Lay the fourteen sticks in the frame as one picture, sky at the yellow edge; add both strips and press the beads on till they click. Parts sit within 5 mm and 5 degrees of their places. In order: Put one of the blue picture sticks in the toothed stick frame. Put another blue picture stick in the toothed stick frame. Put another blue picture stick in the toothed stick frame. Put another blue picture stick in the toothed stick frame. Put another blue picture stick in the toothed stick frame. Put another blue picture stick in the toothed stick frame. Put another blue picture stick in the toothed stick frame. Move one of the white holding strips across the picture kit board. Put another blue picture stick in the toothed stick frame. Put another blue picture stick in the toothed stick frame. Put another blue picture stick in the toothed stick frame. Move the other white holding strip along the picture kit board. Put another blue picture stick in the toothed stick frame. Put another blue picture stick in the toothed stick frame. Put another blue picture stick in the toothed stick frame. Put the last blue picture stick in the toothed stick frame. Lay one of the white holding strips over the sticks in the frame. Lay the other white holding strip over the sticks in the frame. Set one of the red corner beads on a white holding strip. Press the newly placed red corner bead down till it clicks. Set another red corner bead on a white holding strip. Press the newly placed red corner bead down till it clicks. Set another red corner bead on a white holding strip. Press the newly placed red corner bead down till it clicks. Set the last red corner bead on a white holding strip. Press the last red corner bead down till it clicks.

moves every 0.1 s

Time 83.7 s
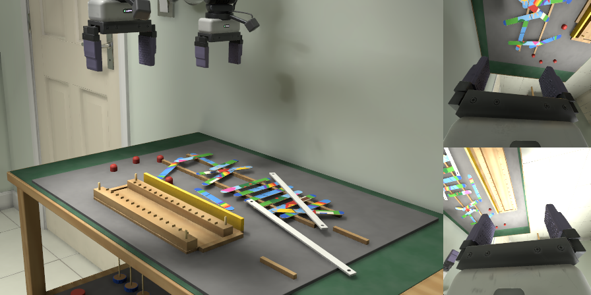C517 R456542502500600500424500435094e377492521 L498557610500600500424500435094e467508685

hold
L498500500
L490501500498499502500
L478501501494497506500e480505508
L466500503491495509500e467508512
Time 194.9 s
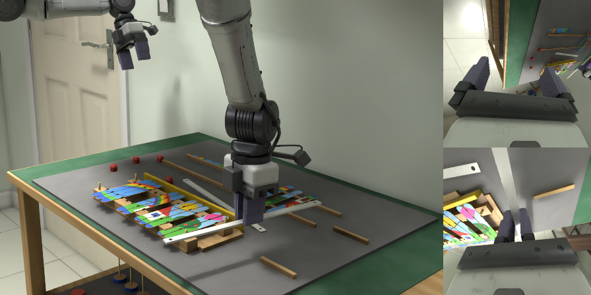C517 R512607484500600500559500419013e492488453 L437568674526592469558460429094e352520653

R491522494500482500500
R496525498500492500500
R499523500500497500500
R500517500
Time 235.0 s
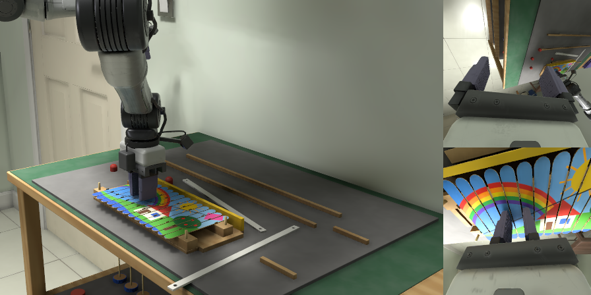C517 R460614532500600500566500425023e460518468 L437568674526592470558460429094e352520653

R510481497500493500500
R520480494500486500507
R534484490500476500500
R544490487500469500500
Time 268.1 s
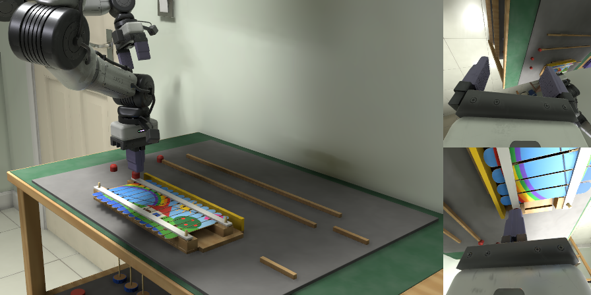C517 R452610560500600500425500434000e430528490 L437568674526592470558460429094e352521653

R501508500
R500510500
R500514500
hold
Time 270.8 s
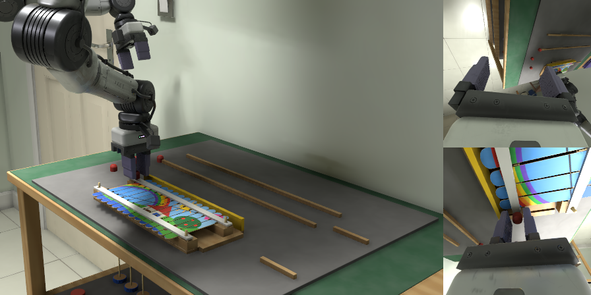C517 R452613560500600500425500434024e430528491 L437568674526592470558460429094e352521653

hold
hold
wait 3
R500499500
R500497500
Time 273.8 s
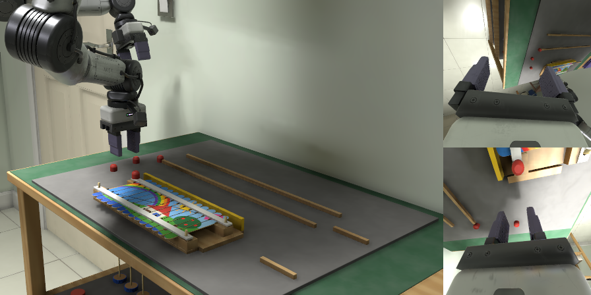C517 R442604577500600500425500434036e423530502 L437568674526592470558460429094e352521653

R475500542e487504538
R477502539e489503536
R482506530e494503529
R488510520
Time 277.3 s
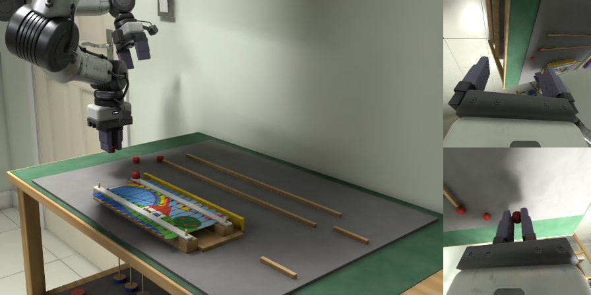C517 R433606586500600500425500434016e419531513 L437568674526592470558460429094e352520653

R502489449e498488452
R502495446e501485451
R502499446e503483453
R502501447e505482455
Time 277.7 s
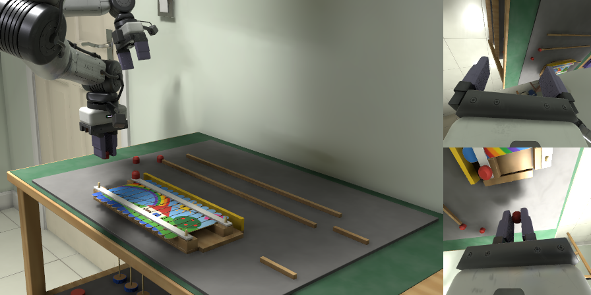C517 R434604564500600500425500434016e419525493 L437568674526592469558460429094e352520653

R502501451e507482460
R501501456e507483466
R501502467e506486475
R500504477e505491484
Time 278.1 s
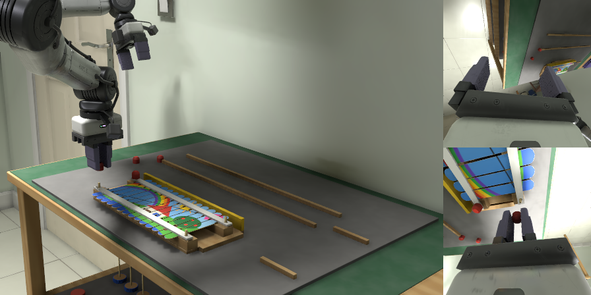C517 R434604548500600500425500434016e422518478 L437568674526592469558460429094e352521653

R501506488
R500507495
R500505498
R500503500
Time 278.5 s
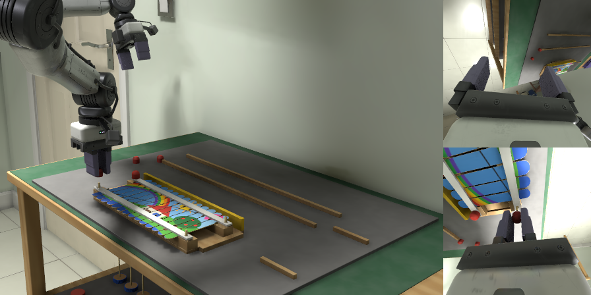C517 R434607544500600500425500434016e423517476 L437568674526592470558460429094e352521653

hold
hold
hold
R500503500
R500507500
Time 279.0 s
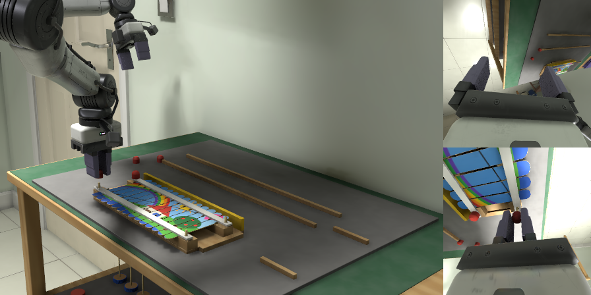C517 R434608544500600500425500434016e423517476 L437568674526592470558460429094e352521653

R500508500
R500506500
R500504500
R500504500
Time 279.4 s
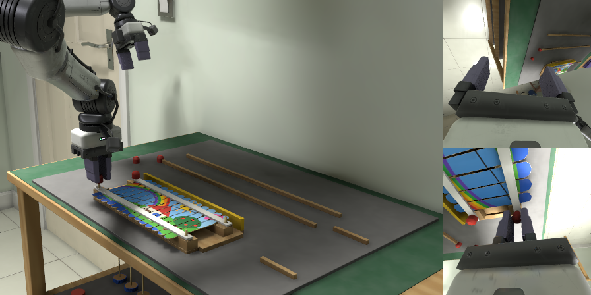C517 R434610544500600500425500434016e423518477 L437568674526592470558460429094e352521653

R500504500
R500503500
hold
hold
R500500500
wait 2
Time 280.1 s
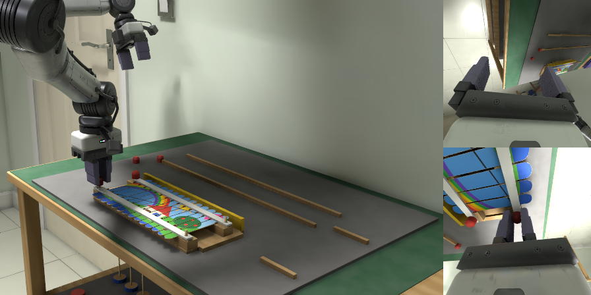C517 R434611544500600500425500434016e423519478 L437568674526592470558460429094e352521653

R500503500
R500505500500500500510
R500504500500500500507
hold
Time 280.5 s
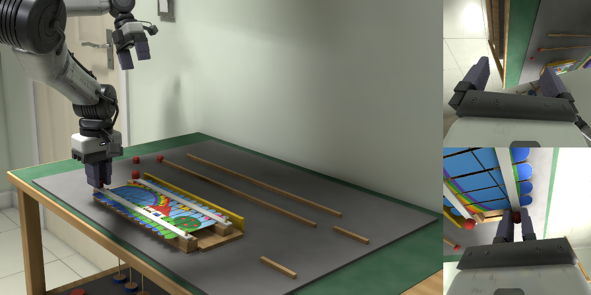C517 R434613544500600500425500434016e423519479 L437568674526592470558460429094e352521653

hold
hold
hold
R500499500
R500495500
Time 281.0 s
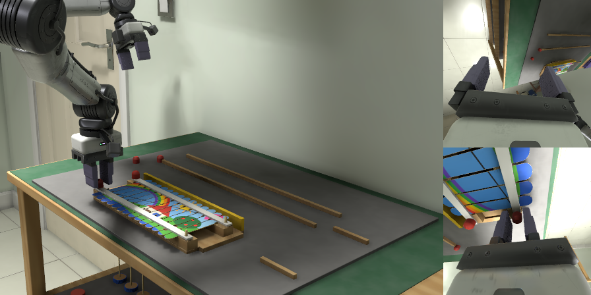C517 R434613544500600500425500434023e423519479 L437568674526592470558460429094e352521653

R500490500
R500491500
R500494500
hold
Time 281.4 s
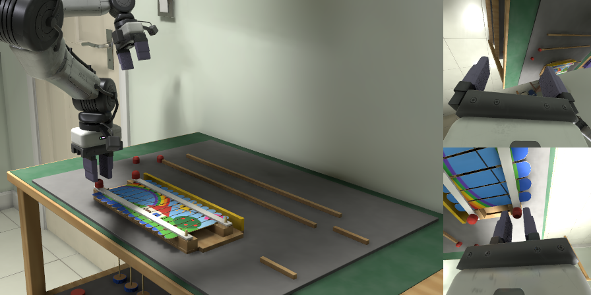C517 R434609544500600500425500434023e422518477 L437568674526592469558460429094e352521653

hold
R500500500500500500476
hold
hold
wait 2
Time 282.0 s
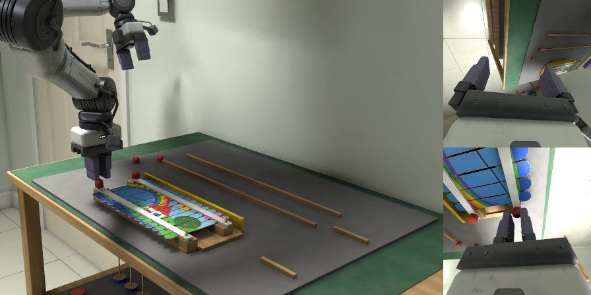C517 R434609544500600500425500434011e422518477 L437568674526592470558460429094e352521653

hold
hold
hold
hold
R500503500
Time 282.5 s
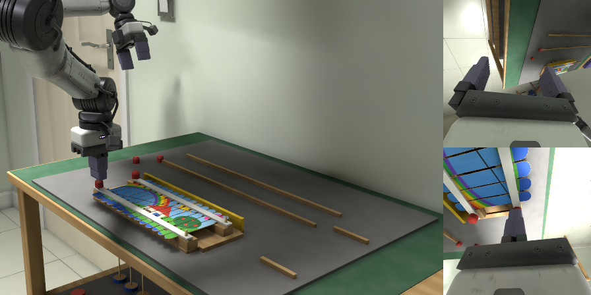C517 R434609544500600500425500434000e422518477 L437568674526592470558460429094e352521653

R500505500
R500507500e504504503
R500508500
R500511500
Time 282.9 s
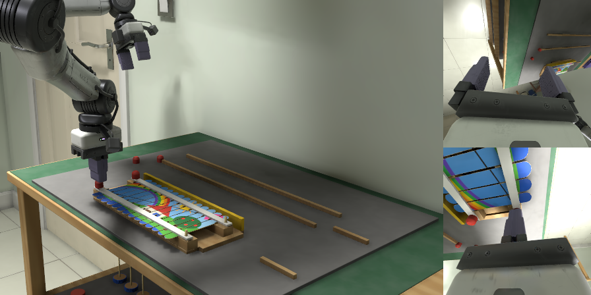C517 R434610544500600500425500434000e423518478 L437568674526592469558460429094e352520653

R500514500
R501514500
hold
hold
R501509500
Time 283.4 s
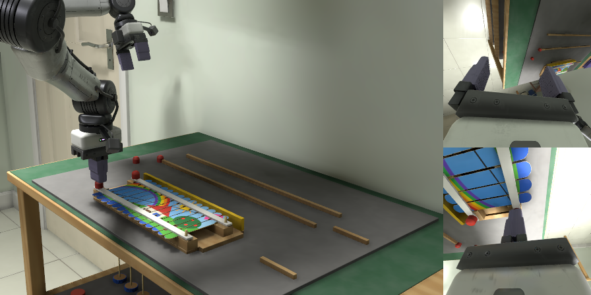C517 R434611544500600500425500434000e423518478 L437568674526592469558460429094e352520653

R501504500
R501500500
R500496500500500500524
R500496500
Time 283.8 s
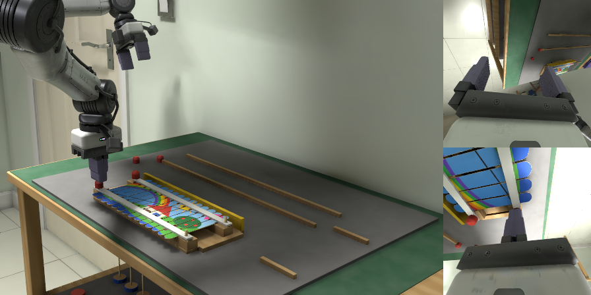C517 R434610544500600500425500434000e423518477 L437568674526592470558460429094e352521653

R500498500
hold
hold
hold
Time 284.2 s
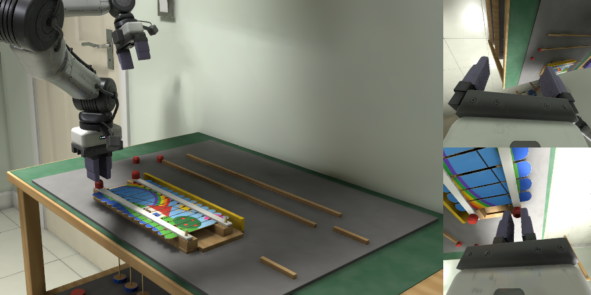C517 R434609544500600500425500434016e423518477 L437568674526592470558460429094e352521653

hold
hold
R500501500
R500506500
R500510500
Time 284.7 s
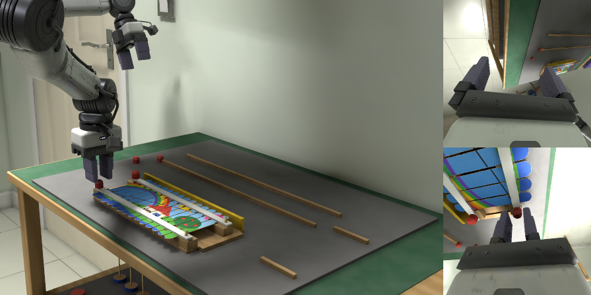C517 R434610544500600500425500434024e423518478 L437568674526592469558460429094e352521653

R500509500
R500506500
hold
hold
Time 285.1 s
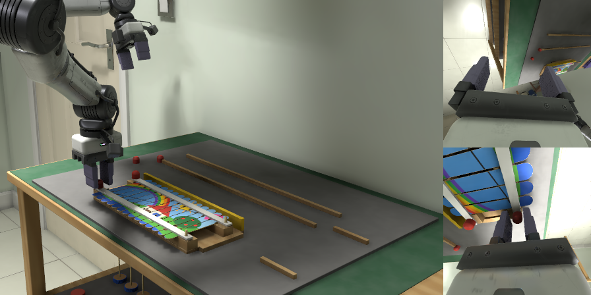C517 R434613545500600500425500434024e423519479 L437568674526592470558460429094e352521653

R500500500500500500490
hold
hold
hold
hold
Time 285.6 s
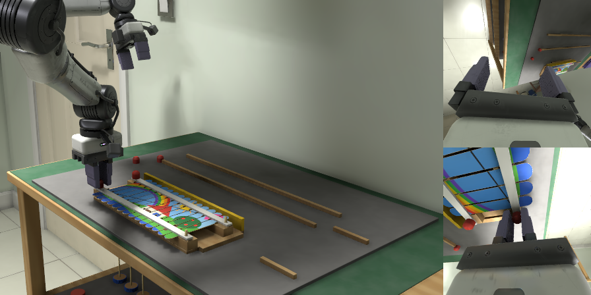C517 R434613544500600500425500434017e423519479 L437568674526592470558460429094e352521653

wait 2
R500498500
R500497500
Re502499498
R500498500
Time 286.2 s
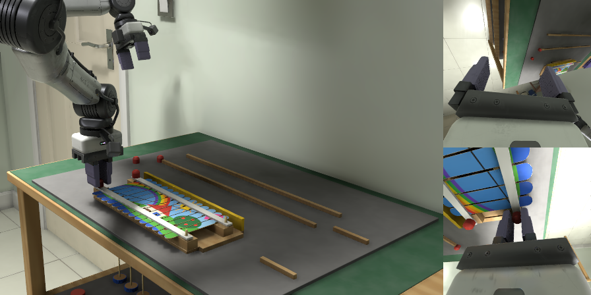C517 R434613544500600500425500434017e423519479 L437568674526592470558460429094e352520653

hold
hold
hold
R499501500
R499503500500500500507
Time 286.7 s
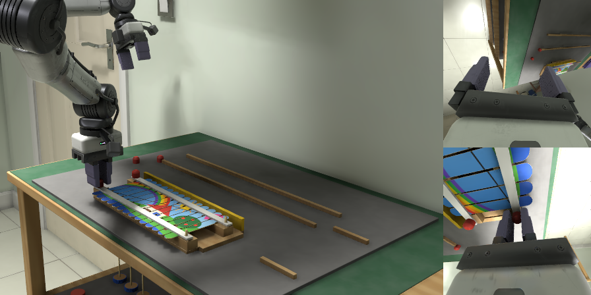C517 R434613544500600500425500434017e423519479 L437568674526592469558460429094e352520653

hold
hold
R500500500
hold
hold
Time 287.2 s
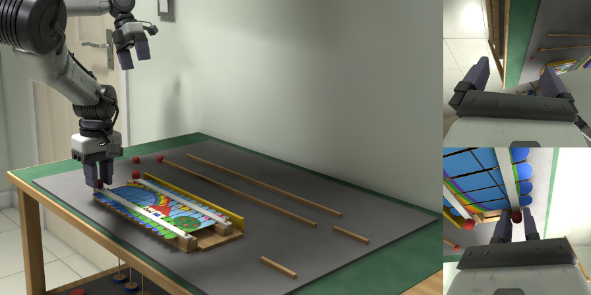C517 R434613544500600500425500434024e423519479 L437568674526592470558460429094e352520653

R500493500
R501485502500500500512
R502482512500497500500
R503483525500494500500e502508510
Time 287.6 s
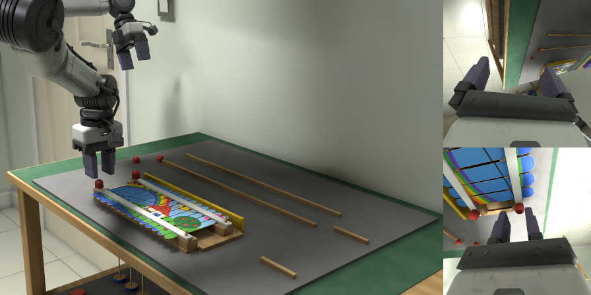C517 R435607548500600500427500432034e422518478 L437568674526592469558460429094e352520653

R504488539500492500500e505516522
R505493546500490500500e506521532
R506497551500488500500e507523539
R506499552500488500500e509522542
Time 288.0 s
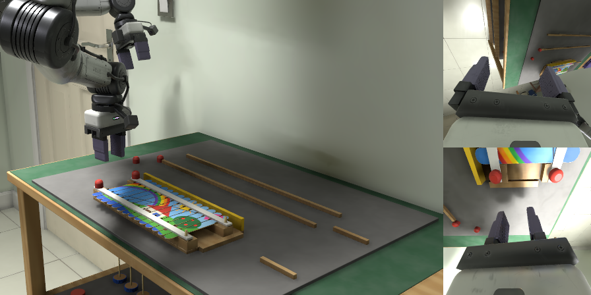C517 R437604568500600500438500421036e425527490 L437568674526592470558460429094e352521653

R506499552500488500500e510520543
R506498551500488500500e511518544
R506499551500489500500e511515545
R506499551500489500500e512512546
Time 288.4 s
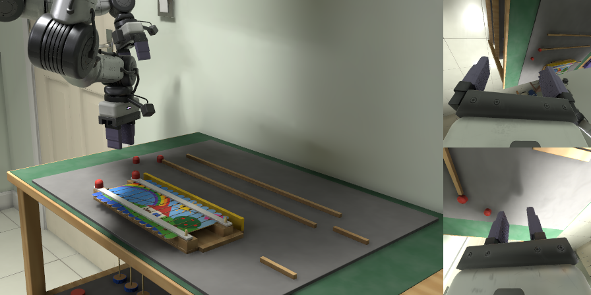C517 R440604590500600500453500412036e430534510 L437568674526592470558460429094e352521653

R506500550500489500500e513510546
R506502547500489500500e513507544
R504506537500491500500e511504536
R503510525500494500500e509502526
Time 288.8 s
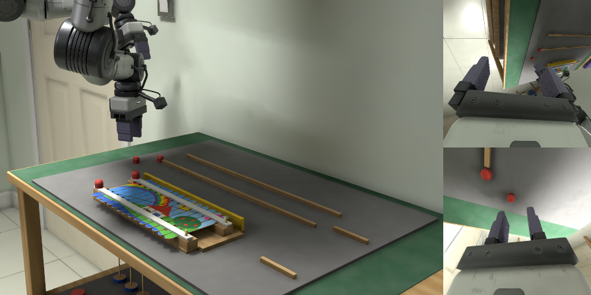C517 R442606608500600500466500406036e435538528 L437568674526592470558460429094e352521653

R501512512e506501515
R500512504
R500510500
R500507499
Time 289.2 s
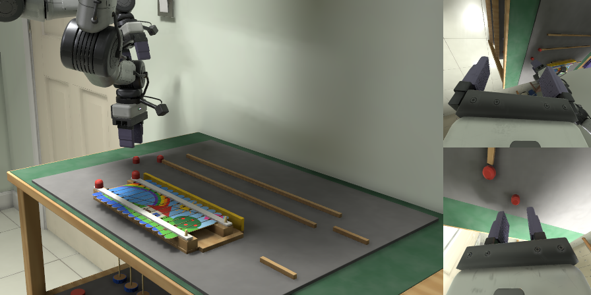C517 R442610610500600499467500405036e437538533 L437568674526592470558460429094e352521653

R500503500
R500501500
hold
hold
R505508498500500500496
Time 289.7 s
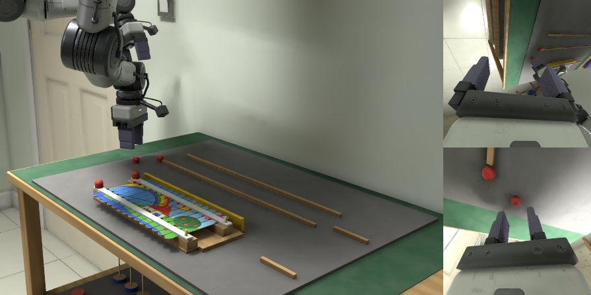C517 R442611610500600500467500405036e437538533 L437568674526592470558460429094e352521653

R509515497
R508518498
R504518499
R501514500
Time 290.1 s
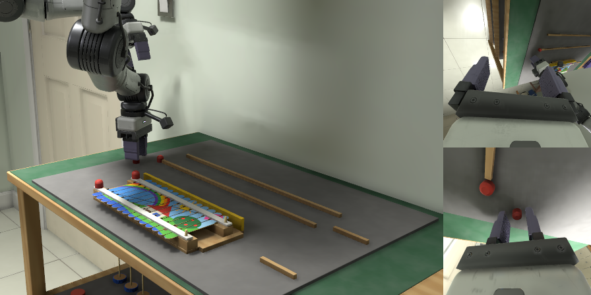C517 R445619609500600499467500405032e439538535 L437568674526592470558460429094e352521653

R501508500
R500504500
hold
hold
R500500499500500500480
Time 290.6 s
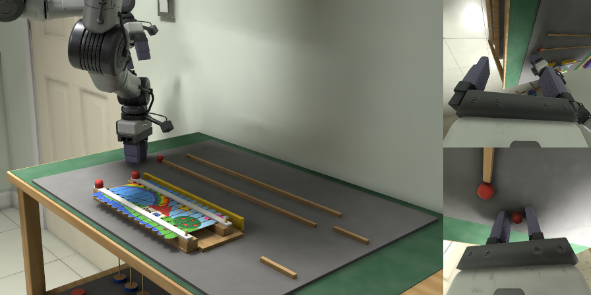C517 R445621609500600500467500405032e440538537 L437568674526592470558460429094e352521653

hold
hold
hold
hold
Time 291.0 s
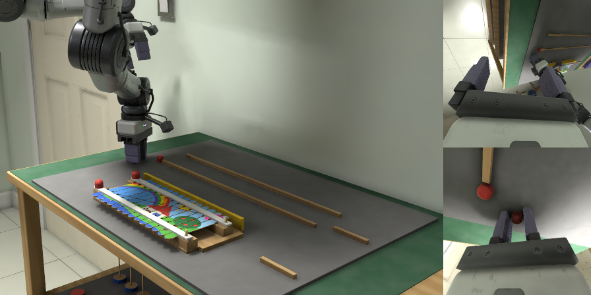C517 R445621609500600500467500405020e440538536 L437568674526592470558460429094e352521653

hold
hold
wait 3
R500492500
R500482500
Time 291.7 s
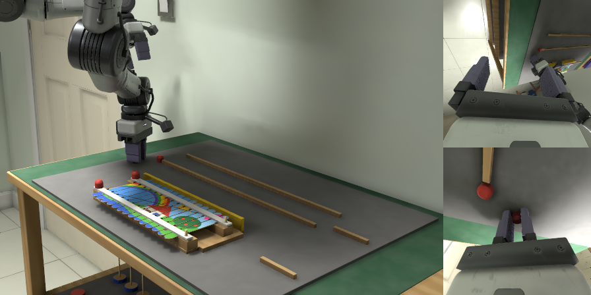C517 R445619609500600500467500405017e439538536 L437568674526592470558460429094e352521653

R502472497e499500485
R505466492
R513471477
R520480462
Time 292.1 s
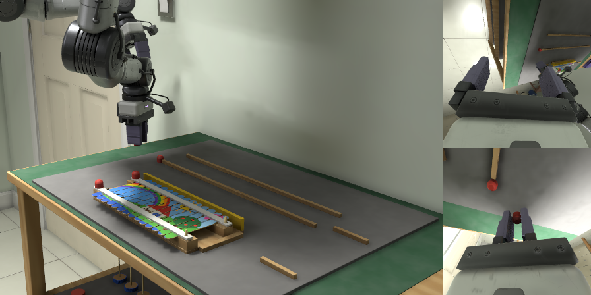C517 R446608607500600500467500405017e439538526 L437568674526592469558460429094e352520653

R525490453500500500500e512498454
R526496452e515496453
R527499452e515494455
R526500452e514491456
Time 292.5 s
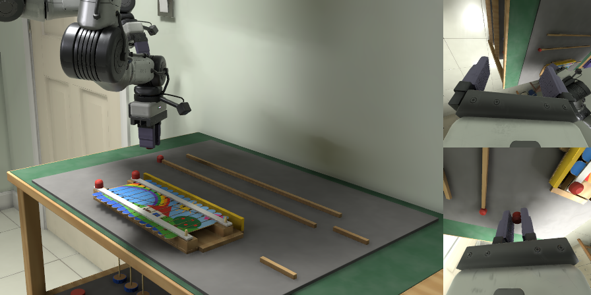C517 R458604585500600500467500405017e444537507 L437568674526592469558460429094e352521653

R526501451e515489457
R527501451e516486458
R527500451
R526500452
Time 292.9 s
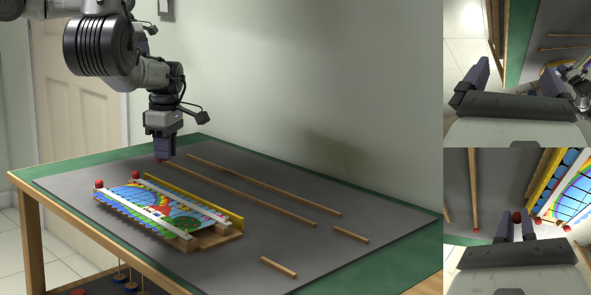C517 R468604566500600500467500405017e450531488 L437568674526592469558460429094e352520653

R526500452
R526500452e518479464
R526500452e520477465
R526500452
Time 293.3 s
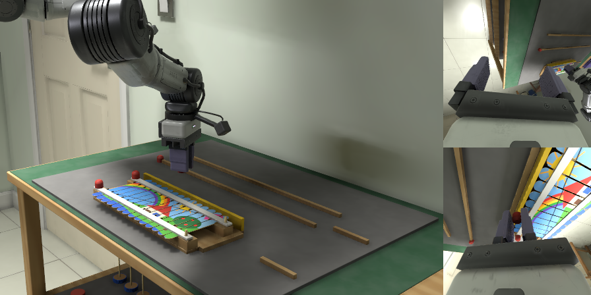C517 R481604542500600500467500405017e458522473 L437568674526592469558460429094e352521653

R526500452
R526500452
R526500452
R525500452
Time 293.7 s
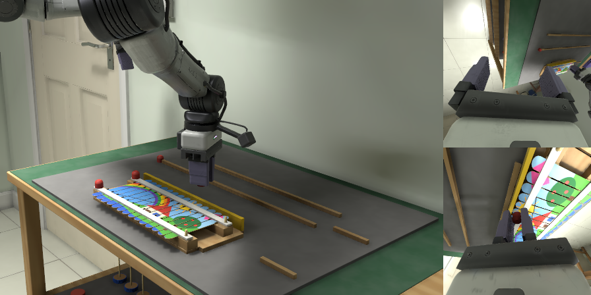C517 R492604522500600500467500405017e465510461 L437568674526592469558460429094e352521653

R524501455e519474481
R522501460
R518502469
R511503478
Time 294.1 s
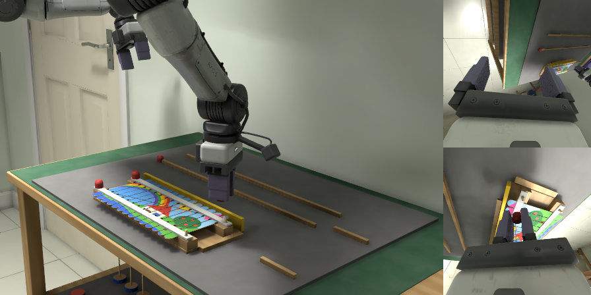C517 R501604506500600500467500405017e471501454 L437568674526592469558460429094e352520653

R506506489
R503507496
R500506500
hold
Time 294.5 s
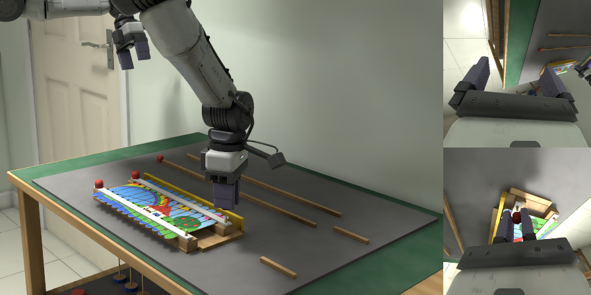C517 R503607501500600500467500405017e472501454 L437568674526592470558460429094e352521653

hold
R500500500
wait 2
R500503500
R501507500
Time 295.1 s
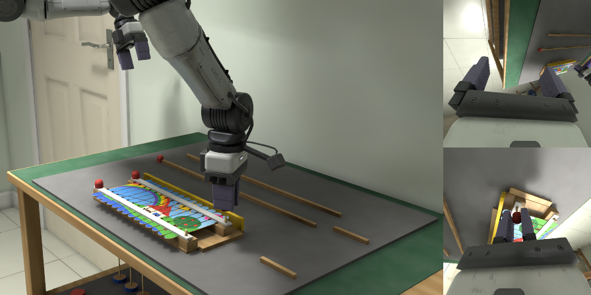C517 R503607501500600500467500405017e472502455 L437568674526592469558460429094e352521653

R500508500
R500506500
R500504500
R500504500
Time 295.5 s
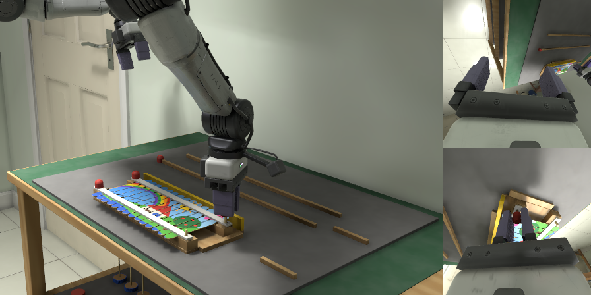C517 R503610501500600500467500405017e471503456 L437568674526592470558460429094e352521653

R500504500
R500503500
hold
hold
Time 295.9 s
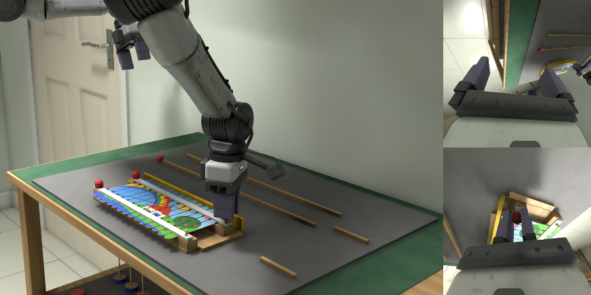C517 R503611501500600500467500405017e471504457 L437568674526592470558460429094e352521653

R500500500
hold
R500501500
R500503500
R500505500500500500510
R500504500500500500506
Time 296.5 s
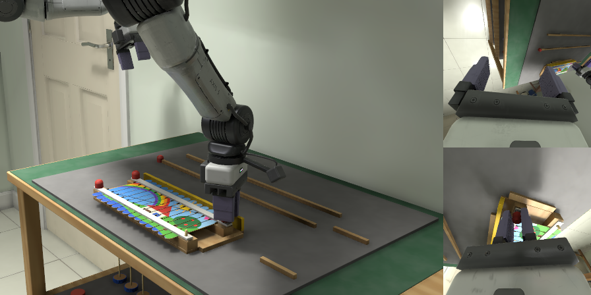C517 R503613501500600500467500406017e471505457 L437568674526592470558460429094e352521653

hold
hold
R500499500
R500495500
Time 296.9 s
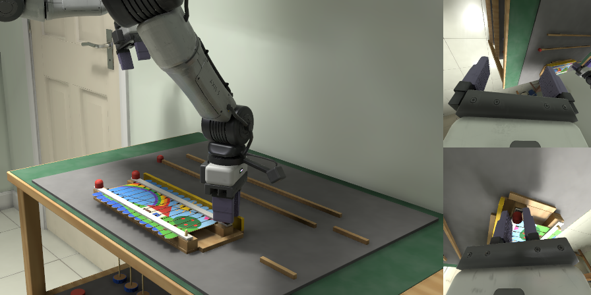C517 R503613501500600500467500405023e471505457 L437568674526592470558460429094e352521653

R500490500
R500491500
R500494500
hold
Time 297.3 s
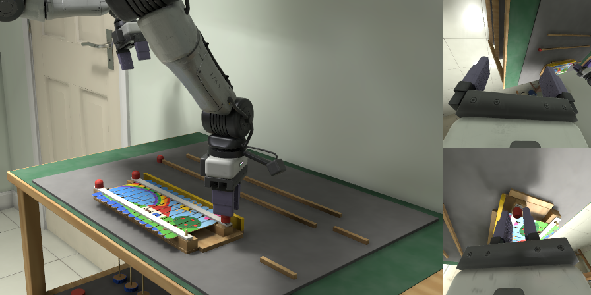C517 R503609501500600500467500405023e471503456 L437568674526592470558460429094e352521653

R500499500
R500500500500500500477
hold
hold
hold
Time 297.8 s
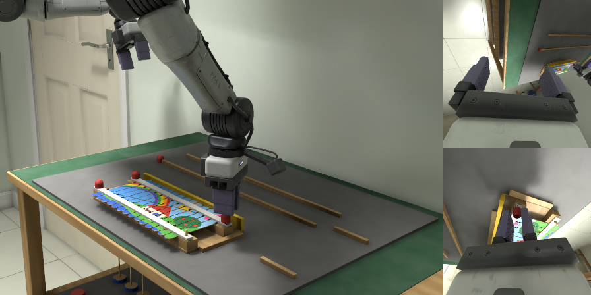C517 R503609501500600500467500405018e471503455 L437568674526592470558460429094e352521653

hold
hold
hold
R500502500
